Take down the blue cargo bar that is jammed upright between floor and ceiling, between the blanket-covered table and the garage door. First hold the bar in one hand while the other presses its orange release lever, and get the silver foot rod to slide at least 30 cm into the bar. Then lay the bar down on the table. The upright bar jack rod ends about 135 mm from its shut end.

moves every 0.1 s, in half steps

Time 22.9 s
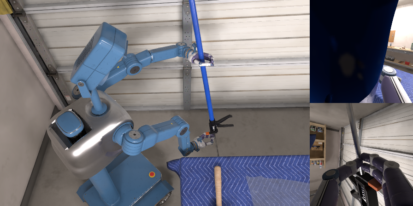C552 R563909490585521548448517584000t500493644i512507645m488507645e500816453 L552756514562483423422498438000t500498642i512491645m488492645e440756522

R499494497498498489500t500481502i500520502m500514501 Lt500486492i500512495m500512495
R496494492497498486500t500483501i500517501m500516501 Lt500494497i500506498m500506498
R494494491497498483500m500516500 L478492478t500501500i500501500m500501500
R495494489495498482500t500495500m500511500 Lt500504502i500497501m500497501
R496496492495498485500m500504500
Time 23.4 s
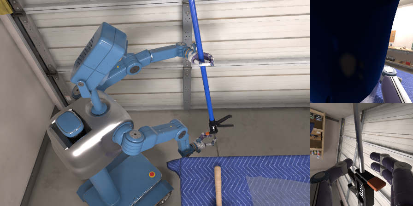C552 R563909489586511549450527582036t500474645i512525646m488528646e498821451 L552756514562483424422499437000t500500643i512491646m488491646e439755521

R496496492497498491500 Lt500502501
Rm500498500
R498494496
Lt500493497i500506498m500506498
Lt500485492i500513495m500512495
Lt500482489i500515493m500515493
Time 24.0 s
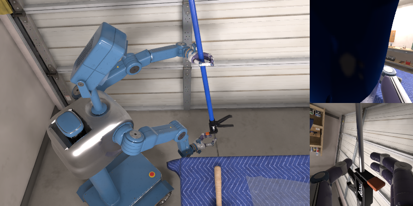C552 R563909488586509550450529581036t500473645i512526646m488526646e497823450 L552756514562483424422499437000t500498643i512491645m488491645e439755521

Lt500489494i500510496m500510496
Rt500505500i500495500m500496500 Lt500496498i500504499m500504499
R504494501500496500500 Lt500503501i500499501m500499501
R511492505500492500500m500496500 Lt500504501i500498501m500498501
R514490504499492502500t500501500i500499500m500499500 Li500499500
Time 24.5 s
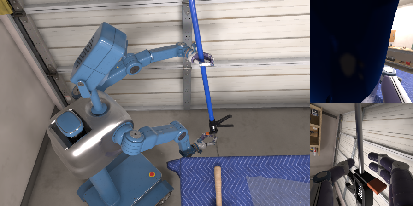C552 R565909490584510553447530579027t500478645i512521646m488522646e498823449 L552756514562483424422499437000t500500643i512491646m488491646e439755521

R514490504499492502500t500505498i500496499m500496499 Lt500501500
R511490505499492502500t500501500i500499500m500498500
R506492502499494502500t500504499i500497499m500497499 Lm500501500
Rt500508498i500494499m500494499
R499494497t500501500i500499500m500499500 Li500501500
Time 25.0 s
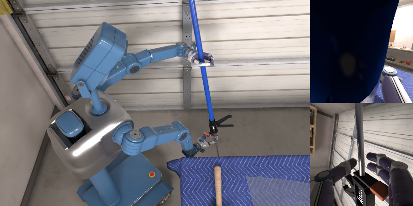C552 R567908491582511557443530576016t500484644i512517645m488518645e500822448 L552756514562483424422499437000t500500643i512490646m488491646e439755521

Rt500496501i500502501m500501501 Lt500499501
Rt500501502i500498501m500498501
Rt500502501
Rm500496500 Lm500501499
Rt500505500i500495500m500495500
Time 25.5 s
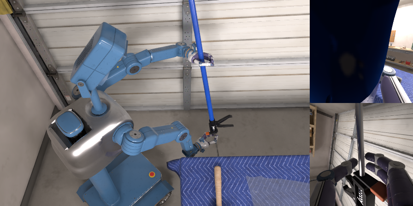C552 R567908491582511557443530576014t500484645i512515646m488516646e500822448 L552756514562483424422499437000t500500644i512490646m488491646e439755521

Ri500495500
Rt500504500i500495500m500496500
Rt500505500i500495500m500495500
Rt500499500i500500499m500495500
Rt500499500m500495500
Ri500501500m500495500
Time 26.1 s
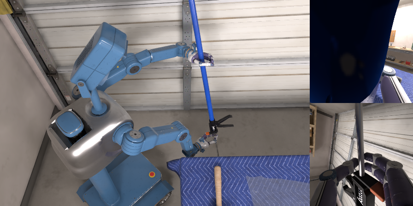C552 R567908492582511557443530576007t500487646i512512646m488510647e500822448 L552756514562483424422499437000t500500644i512490646m488490646e439755521

Rm500494500
Rt500501499m500499499
Rt500509496i500494497m500493496
Rt500517492i500487494m500487493
Rt500522489i500484492m500483491
Rt500520490m500483492
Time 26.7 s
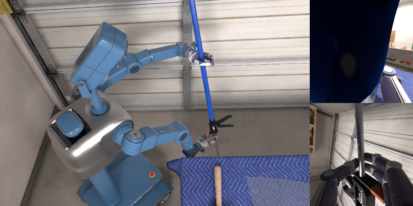C552 R568908492582511557443530576001t500491644i512510645m488507646e500822448 L552755514562483424422499437000t500500644i512490646m488490646e439755521

hold
hold
Ri500486494
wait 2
R491488496
R491482496
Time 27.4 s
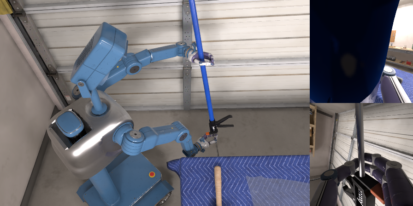C552 R568908492582511557443530576000t500491644i512509645m488506646e500822448 L552755514562482424423500437000t500500644i512490646m488490646e439754521

R491472499
R491464503 L474506481t500502500
R488460504 L473498482
R487456508503498502500 L472488484
R486454517t500516491i500490496m500489495 L469484485i500501499
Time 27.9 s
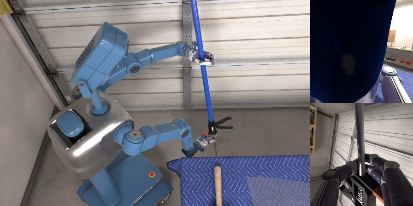C552 R566904491581513557442530576000t500495643i512504644m488502644e502816450 L552754515562483424422499437000t500501644i512491646m488491646e439754521

R484452525504498501500 L466476487503502502500t500498500
R478454533506498502500 L463476487503500502500
R475458538508496503500 L463482490502498504500i500501500
R471454541508496503500 L464486493
R467456543508496503500 L464488496501500503500
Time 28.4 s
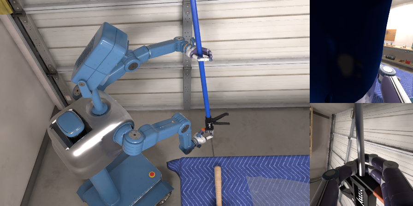C552 R561900498580513559440527575000t500495643i512503644m488502644e502811455 L549749518563486424423499437000t500500644i512490646m488491646e437749522

R465462546508496503500 L465494499501498506500
R463466550508496503500 L466494501
R463464550508496503500 L466492501501498503500
R461464548508496503500 L468492501501496503500
R461464548509496504500 L469492499502496504500
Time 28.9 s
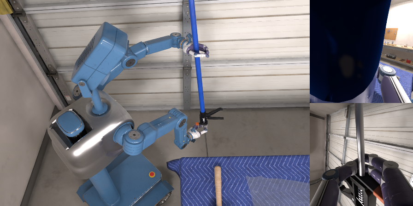C552 R551898508577514562437522574000t500495643i512503644m488502644e497808462 L545746522565488425424498435000t500500644i512490646m488491646e433742522

R463464550509496504500 L470490502501496503500
R463466550508496505500 L472490503501496503500
R464466548507496504500 L472488503502494501500
R464466548508494503500 L473486504502494501500
R463466550509494504500 L473486504502494501500
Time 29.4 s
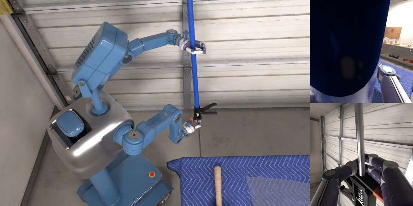C552 R542896519574514566433516572000t500495643i512503644m488502644e491806468 L542744527568491428427497432000t500500644i512490646m488491646e429737523

R464468548509496504500 L474488502502494501500
R462468547509496504500 L475488505502492501500
R464468543508496503500 L475490505502492501500
R465470542507496504500 L475490505502492501500
R467474538507496504500 L478494505503492502500
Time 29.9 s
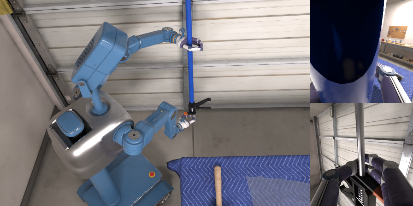C552 R533895530571514569430511570000t500495643i512503644m488502644e484806473 L538742532573493432431497427000t500500644i512490646m488491646e426731522

R469476537507496504500 L478494505502492501500
R472480532507498504500 L479498503502492501500
R474484526505498503500 L482500502503492499500
R478488519505498503500 L483502501503494499500
R481490514504498505500 L484502499500494500500
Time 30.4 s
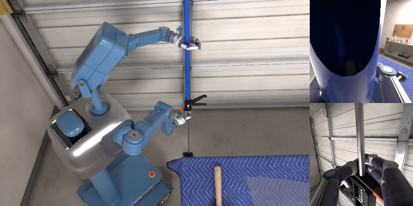C552 R526895539569512571428507569000t500495643i512503644m488502644e479808475 L536743535577495437436497423000t500500644i512490646m488491646e423728522

R486492507 L486502496
R491492503 L487502491
R494496498 L488502490
R495502497 L488502490
R494506494
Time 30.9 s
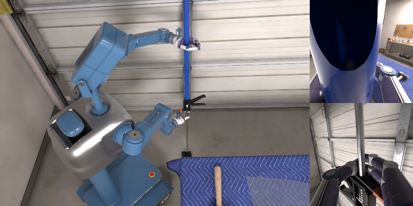C552 R525898540569512572428506569000t500495643i512503644m488502644e478812474 L536745536578495438438497422000t500500644i512490646m488491646e422727522

R494508494
R494504494499500504500
R496500495
hold
R496496495499500504500
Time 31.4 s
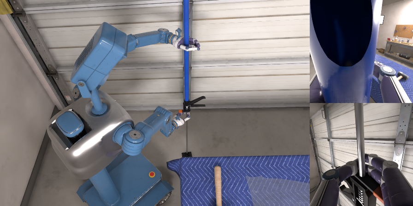C552 R525901540569512572427505568000t500495643i512503644m488502644e477816472 L535745536578494437437497422000t500500644i512490646m488490646e422728522

R496496495
hold
hold
Lt500508501i500496500m500496500
L490496493t500521502i500485501m500485501
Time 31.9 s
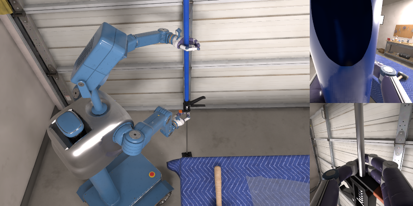C552 R525901540568511572427505568000t500495643i512503644m488502644e477816472 L535745536578494437437497422000t500503645i512489646m488489646e422728522

L488496497502498501500t500530502i500480501m500482501
L487496498t500523500i500481500m500483500
L483496501t500516499i500485499m500484499
Rt500516491i500491495m500488495 L482496502i500489498
L482496505i500496499m500496500
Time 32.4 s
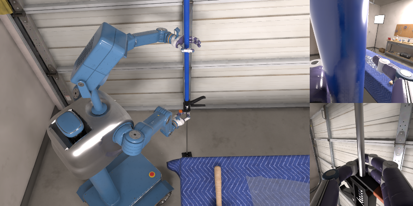C552 R525901541569512572427505569000t500495643i512503644m488502644e477816472 L533745538578495438438497422050t500532645i512465646m488466646e421727523

L481498507i500501500m500501500
L480498508i500503501m500503501
L479498510i500503501
L476498511499500502500
L475498512
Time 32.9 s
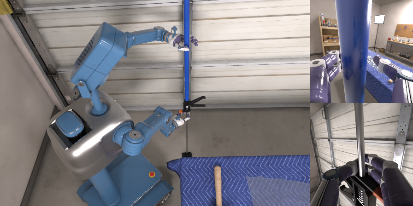C552 R525901540569512572427505569000t500495643i512503644m488502644e477816472 L529746542579495438438496422048t500533645i512468647m488468647e419726526

R494496494 L477498513
L476498515
L476498515
L477498513
L478498512499500502500
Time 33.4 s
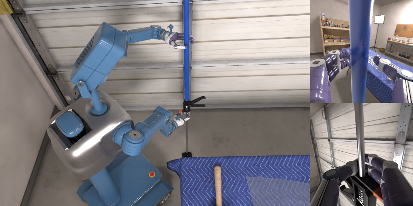C552 R525901540569512572427505569000t500495643i512503644m488502644e477816472 L524746547579496438438496421048t500533645i512468647m488468647e415725529

L482498510
L485498505
L490498501
L492496497
hold
hold
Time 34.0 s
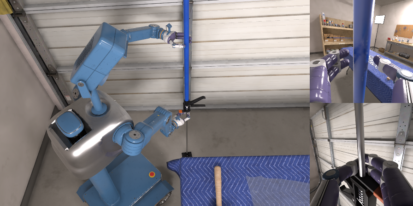C552 R525901540569512572427505569000t500496643i512503644m488501644e477816472 L522746549579496438438495422048t500533645i512468647m488468647e414725531

hold
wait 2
Rm500488494 L493496493
hold
L493494493
L494496494
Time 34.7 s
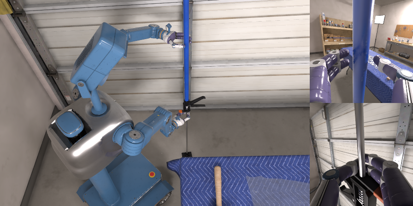C552 R525901540569512572427505569000t500496643i512503644m488501644e477816472 L522746549579496438438495421048t500533645i512468647m488468647e413724531

hold
Lt500499500i500501500m500502500
L492498497t500495500i500505500m500505500
L489498502m500505500
Rt500516491m500487494 L488498504t500495500i500505500m500506500
Lt500495500i500505500m500506500
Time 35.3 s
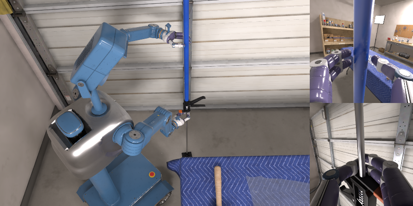C552 R525901540569512572427505569000t500496643i512503644m488501644e477816472 L521746550579496438438495422039t500528645i512472647m488473647e413725531

Lt500495500i500505500m500505500
Lt500495500i500505500m500506500
Lt500495500i500505500m500506500
Lt500495500i500505500m500501500
Lt500501500i500505500
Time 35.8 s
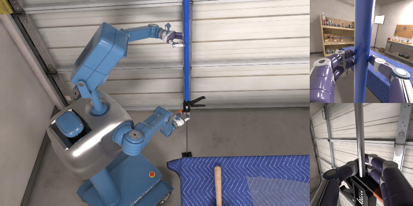C552 R525901540569512572427505569000t500496643i512502644m488501644e477816472 L521746550579496438438495422027t500523646i512478647m488478647e413725531

Lt500495498i500504499m500506498
L494496494t500486495i500510496m500514496
Lt500478491i500516494m500519494
Lt500477490i500516493m500518493
Li500516494m500518493
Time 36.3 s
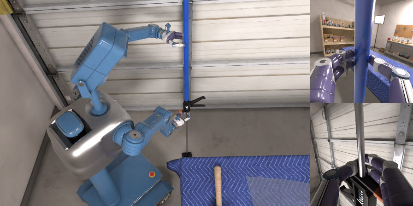C552 R525901540569512572427505569000t500496643i512502644m488501644e477816472 L521746550579496438438495421024t500521645i512480646m488480647e413724531

hold
Lt500478491
Rm500488494
R498500496502500501500t500508496i500496498m500494497 L494496491
R498500492t500499500i500501500m500501500 L494496487
R497498486t500498500i500503500m500502500 L497494476
R496492481502500504500t500496500i500504500m500504500 L499494466503500499500
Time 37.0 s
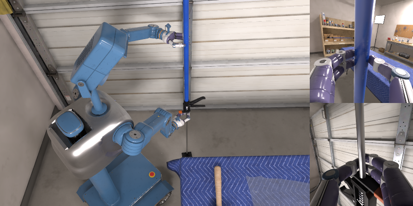C552 R525903539569511572427505569000t500494643i512504644m488503645e477818471 L521746549579496439438495421024t500521645i512480646m488480647e413723530

R493492474503500502500t500494501i500506501m500509501 L499492454506500499500
R492492468503500502500t500493502i500508502m500512502 L497492446
R487492465505498503500t500494502i500508502m500513502 L499492444504502501500
R487492465504500505500t500496501i500505502m500511502 L497492446504502501500
R489490466500500507500m500509501 L498492448506500499500
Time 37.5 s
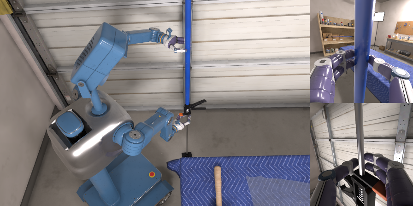C552 R524902532568510572427502569011t500486645i512513646m488515646e480816471 L522746537579499438438498421024t500521645i512480646m488480647e413719520

R490486472496500509500t500498500 L496492455
R493482478492500512500 L495492463503500499500
R494480487490500512500m500501501 L495492475
R496482492490500512500t500501500i500499500m500501500 L493494486
R496486495491500511500t500504499i500497499m500497499 L491496492501502498500
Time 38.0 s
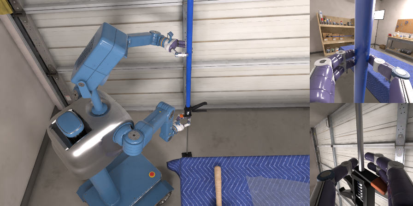C552 R523900527567522571427501568016t500485645i512514647m488520647e482806474 L523746530579500439439499421024t500521645i512480646m488480647e414717514

R497494498t500508498i500494498m500493498 L493502493
R497502498i500494498m500493498 L493510493
R497510498499502504500t500506498m500495499 L493518493
R498514499t500504498i500497499m500497499 L494522494
R498510499t500503499i500498500m500499500 L496516495
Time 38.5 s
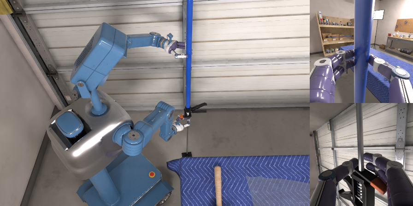C552 R522903527567525570427501569011t500487645i512512646m488517646e482807474 L523749529579500438438500421024t500521645i512480646m488480647e415717514

Rt500502499i500499500 L496508495
R499492497t500501500i500499500m500501501
Ri500500499
R498490499
R498492499t500501500i500501500 L492500495
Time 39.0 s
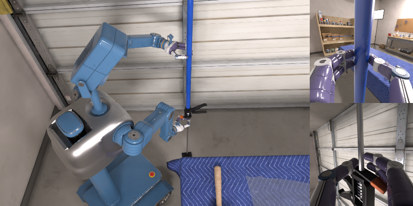C552 R522904527567525570427502569013t500486645i512513646m488518647e482808474 L523750529579500438438500421024t500521645i512480646m488480647e415718515

R498496499e504514493 L492504495e522536531
R498504499t500500499i500500501e504520493 L492512495e522544531
R498512499i500499500e506528494 L493520496e522552531
R498520499e506534494 L496528495e523560530
R498524499t500501500e506540494 L496534495e523566530
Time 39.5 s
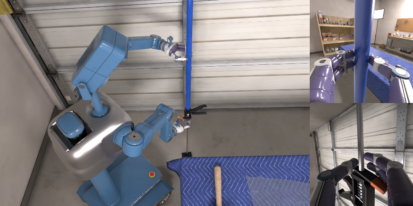C552 R522908527567525570427502569014t500485645i512513647m488519647e482812474 L523754529579500438438500421024t500521645i512480646m488480647e415722515

R498530499t500503499i500497499m500497499e504546493 L494540494e523570530
R498534499t500505499i500496499m500496499e505550492 L493544496e522570531
R498542499e505558489 L493552496e524574533
R498540499t500504499e504556491 L493550496e525574531
R498534499t500503499i500498499m500498499e504550493 L494544494e522572529
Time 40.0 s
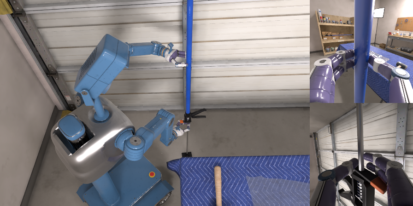C552 R522920527567525570427502569011t500486645i512512646m488517646e481824473 L523766529579500438438500421024t500521645i512480646m488480647e416733515

R499534497t500502499i500499499e504548493 L494542494e522572529
R498534499m500499500e504548493 L493542496e522572529
R498532499t500501500i500499500e506546494 L493540496e521572530
R500530500t500502500e505544496 L495538497e522570529
R498534499t500502499e504548493 L494542494e522572529
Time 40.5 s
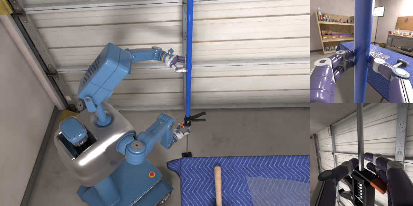C552 R522930527567525570427502569012t500486645i512513646m488518647e482835473 L523777529579500438438500421024t500521645i512480646m488480647e416744515

R498532499t500503499i500498499m500498499e504548493 L494542494e522570529
R498532499e504546493 L493540496e522568529
R500530500m500498500e504544493 L495538497e522568529
R499530497t500502499i500499500m500499500e504544493 L496540495e520568528
R499532497e504546493 L494540494e520568528
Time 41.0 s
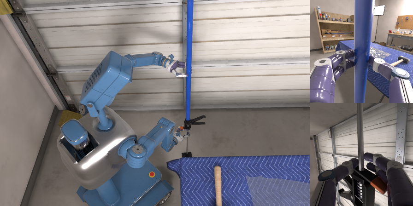C552 R522941527567525570427502569012t500486645i512512646m488518646e482846473 L523787529579500438438500421024t500521645i512480646m488480647e416754515

R500532500e503546495 L493540496e520568528
R498532499e503546495 L493540496e520570528
R498530499e503546495 L495540497e520568528
R500528500i500497499e505542496 L496536495e520566528
R500530500e505544496 L494540494e518568527
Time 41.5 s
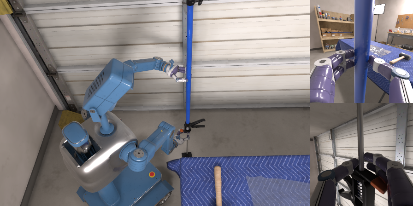C552 R522952527567525570427502569012t500486645i512513646m488518646e482856473 L523798529579500438438500421024t500521645i512480646m488480647e416765515

R498534499e504548493 L493544496e520570525
R498536499m500498500e504552493 L493544496e520570528
R500534500e504548493 L495542497e520568528
R501532498t500503499e504546493 L496542495e521568526
R501530498e505542496 L496538495e520566525
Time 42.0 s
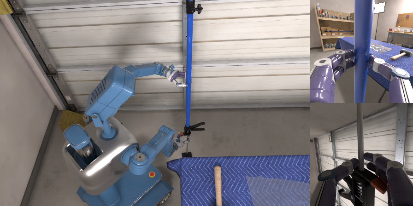C552 R522963527567525570427502569012t500486645i512512646m488518647e482867473 L523809529579500438438500421024t500521645i512480646m488480647e416776516

R501532498e503546495 L495540497e520566525
R500534500e503548495 L493542496e518568527
R500534500e503546495 L493542496e518568524
R501534498t500502500e503548495 L495542497e518568524
R501532498e503546495 L495540497e520568525
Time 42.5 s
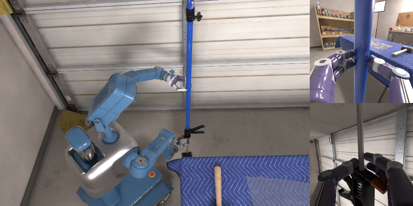C552 R522973527567525570427502569012t500486645i512512646m488518647e482878473 L523819529579500438438500421024t500521645i512480646m488480647e416787516

R501532498i500498500e503546495 L495540497e520566525
R500530500e503544495 L495540497e518566524
R501530498i500499500m500498500e503544495 L495540497e518564524
R501532498t500501499e503546495 L495540497e518564524
R501532498e503546495 L495540497e518564524
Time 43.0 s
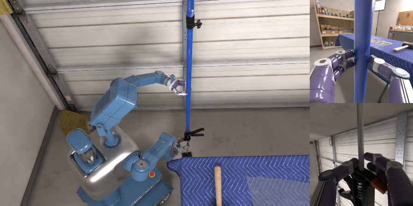C552 R522984527567525570427502569013t500486645i512513647m488519647e482888473 L523830529579500438438500421024t500521645i512480646m488480647e416797516

R501532498m500499499e503546495 L495540497e518564524
R501530498t500501500e505544496 L495538497e516564523
R501530498e503544495 L495540497e516564523
R500530500i500498499m500498500e503546495 L495540497e516564523
R500532500e503546495 L495540497e516564523
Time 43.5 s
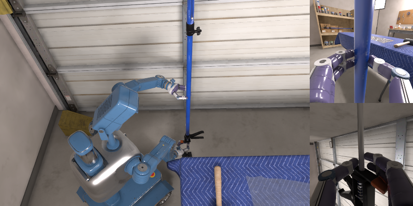C552 R522994527567525570427502569013t500486645i512513647m488519646e482899473 L523840529579500438438500421024t500521645i512480646m488480647e416808516

R500530500e503544495 L495540497e517564521
R501528498e504542498 L495536497e517562521
R501522498i500499500m500499500e506536499 L495530497e516562520
R503514499e504528501 L495524497e516556520
R503508499e505526496 L495516497e516544520
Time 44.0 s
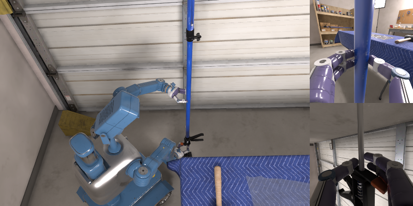C552 R522999527567525570427502569013t500486645i512513647m488519647e482907474 L523849529579500438438500421024t500521645i512480646m488480647e416818516

L495508497i500517493e517532521
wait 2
Rt500500499
Rt500500499
Rt500500501
R500496500t500502500i500498499m500497499
